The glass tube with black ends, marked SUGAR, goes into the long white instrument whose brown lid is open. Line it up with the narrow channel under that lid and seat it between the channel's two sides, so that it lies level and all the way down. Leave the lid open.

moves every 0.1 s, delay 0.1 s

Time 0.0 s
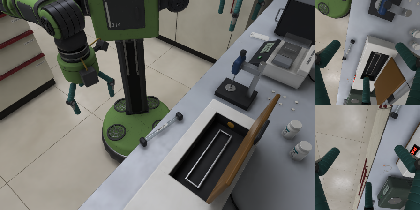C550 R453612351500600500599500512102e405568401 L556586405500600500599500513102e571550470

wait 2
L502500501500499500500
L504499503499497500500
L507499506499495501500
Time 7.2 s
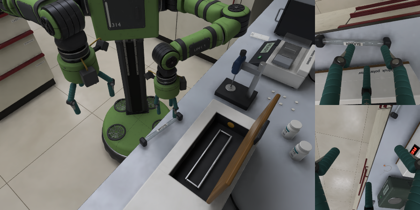C550 R453612351500600500599500512102e406568401 L508657377507599492534505594055e562595421

L501512499
L502524499e500510499
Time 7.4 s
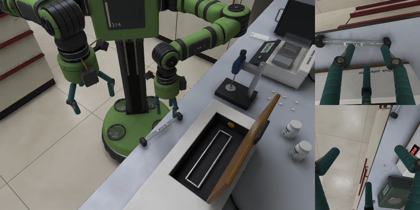C550 R453612351500600500599500512102e406568401 L508657377507599492534505594055e562595421

L503535498e500513499
L503536497
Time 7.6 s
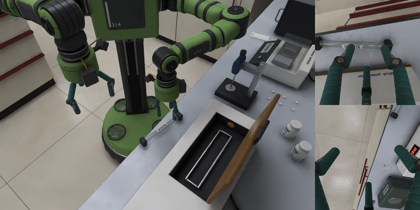C550 R453612352500600500599500512102e406567401 L508662376507599492534505594055e562597420

L502530498
L502522498
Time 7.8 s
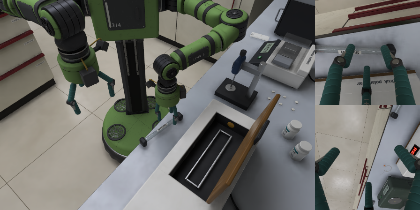C550 R453612351500600500599500512102e406568401 L509668376507599492534505594055e562599420

L501512499
hold
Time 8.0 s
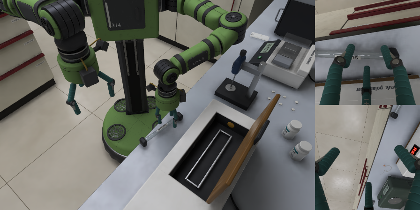C550 R453612351500600500599500512102e406568401 L509672376507599492534505594055e561601420

hold
L500500501500500500460
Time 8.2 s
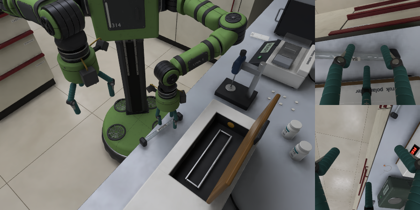C550 R453612351500600500599500512102e406568401 L509673375507599492534505594055e561602420

L500500501500500500460
L500500500500500500460
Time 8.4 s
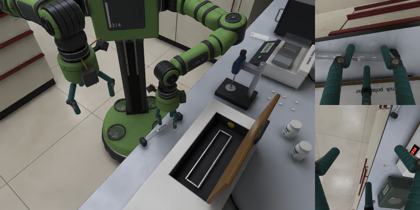C550 R453612351500600500599500512102e406568401 L509673376507599492535505594049e561602420

L500500500500500500472
hold
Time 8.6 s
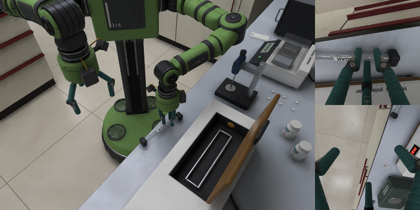C550 R453612351500600500599500512102e406568401 L509673376507599492534505594025e561602420

hold
hold
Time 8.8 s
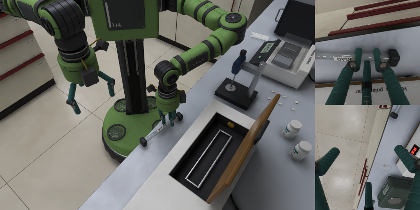C550 R453612351500600500599500512102e406568401 L509673376507599492534505594024e561602420

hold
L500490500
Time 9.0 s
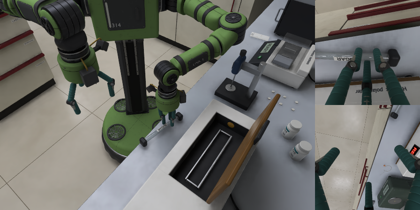C550 R453612351500600500599500512102e406568401 L509673376507599492534505594024e561602420

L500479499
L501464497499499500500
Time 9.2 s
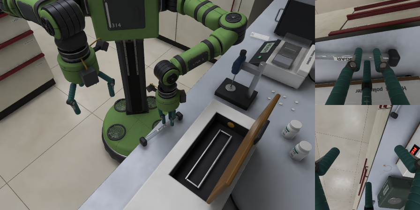C550 R453612351500600500599500512102e406568401 L509671376507599492535505594024e561602420

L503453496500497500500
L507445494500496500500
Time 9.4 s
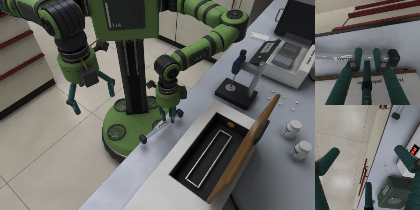C550 R453612351500600500599500512102e406568401 L509665375507599492534506594026e562600420

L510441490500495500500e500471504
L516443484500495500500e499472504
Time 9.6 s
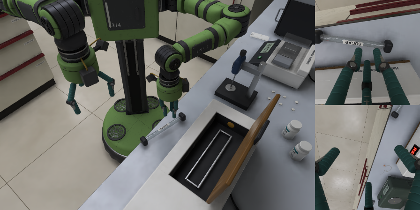C550 R453612351500600500599500512102e406568401 L510655374507599492532506595019e562596421

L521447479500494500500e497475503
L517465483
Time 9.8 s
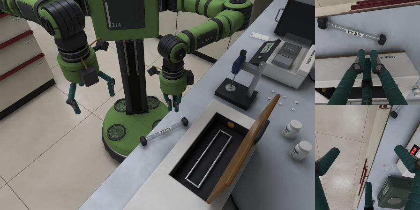C550 R453612352500600500599500512102e406568401 L513645371507599492528506596013e562591422

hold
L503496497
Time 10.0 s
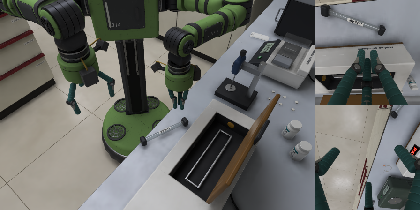C550 R453612351500600500599500512102e406568401 L516639368507599492526506596013e562587422

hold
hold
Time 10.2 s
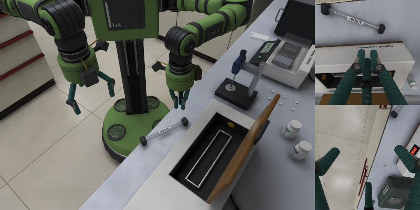C550 R453612351500600500599500512102e406568401 L517639368507599492526506596013e562587422

L497509504500503500514
L494519507500507500530
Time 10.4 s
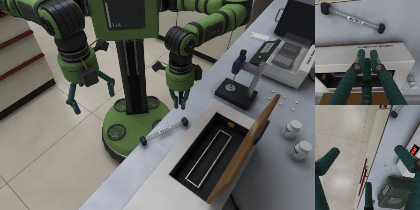C550 R453612351500600500599500512102e406568401 L517638368507599492526506596013e562587422

L492527510500511500500
L491528509500513500522
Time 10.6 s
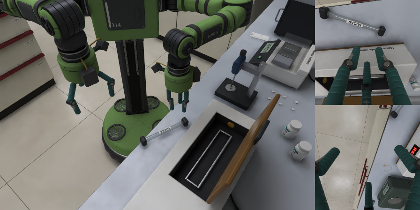C550 R453612351500600500599500512102e406568401 L516642369507599492530506595043e562588422

L492529509500514500500
L494529507500514500500
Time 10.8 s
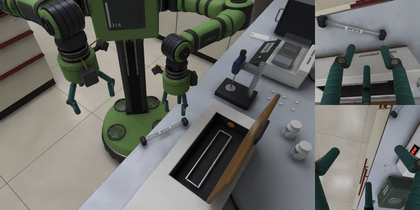C550 R453612351500600500599500512102e406568401 L514647371506599491538506592056e563590422

L496528505500513500500
L497524503500511500500
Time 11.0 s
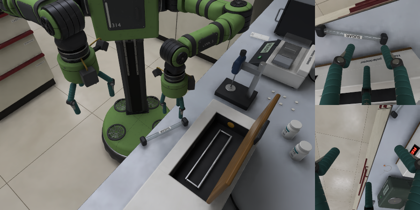C550 R453612351500600500599500512102e406568401 L513652372506599491546506589055e563593422

L498516502
hold
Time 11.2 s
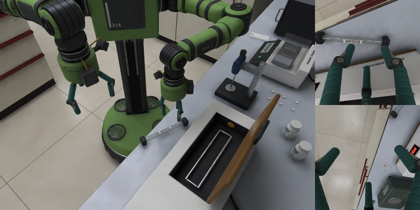C550 R453612351500600500599500512102e406568401 L513656372505599491551506586056e564595422

hold
hold
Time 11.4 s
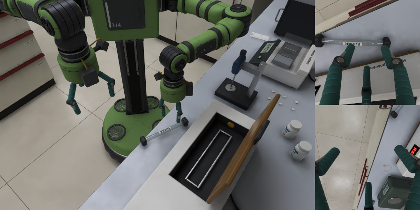C550 R453612351500600500599500512102e406568401 L512657373505599490552506585056e564596422

L501512499
L501524498e497508497
L502535497501501500500
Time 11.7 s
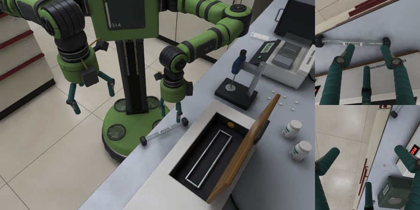C550 R453612352500600500599500512102e406568401 L512658373505599490552506585056e564597422

L501535497
L501530497
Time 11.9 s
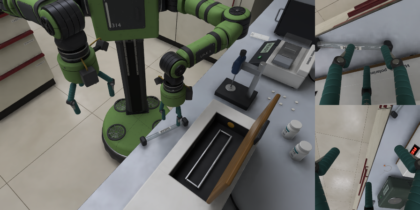C550 R453612351500600500599500512102e406568401 L513664372505599491552505585055e563599422

L501522498
L501512499
